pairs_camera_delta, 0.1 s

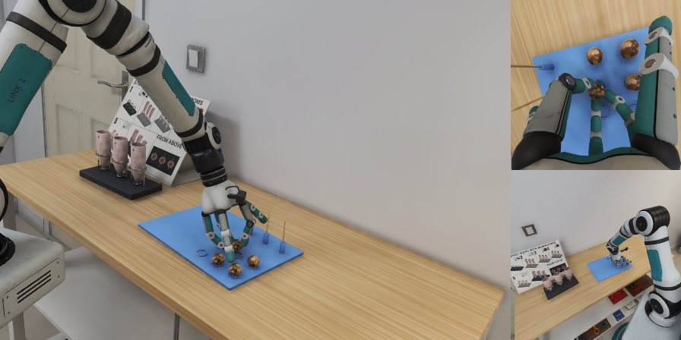R -44 168 1030, 31 94 17, -89 21 41, 23, tips 0 -18 146, 102 -33 138, 12 16 147, -12 16 146, -104 -34 136. Base. Camera 1372, 11 -94 -34

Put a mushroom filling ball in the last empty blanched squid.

position x=-16 y=-36 z=-5 rotation rx=+0.1 ry=-3.5 rz=-0.7 grip=-15 thumb thumb_x=+0 thumb_y=+8 thumb_z=-4 index index_x=-2 index_y=+1 index_z=+1 middle middle_x=-6 middle_y=-7 middle_z=-4 ring ring_x=+5 ring_y=-6 ring_z=-4 little little_x=+6 little_y=+2 little_z=+4 | base forward=+0 left=+0 turn_left=+0.0
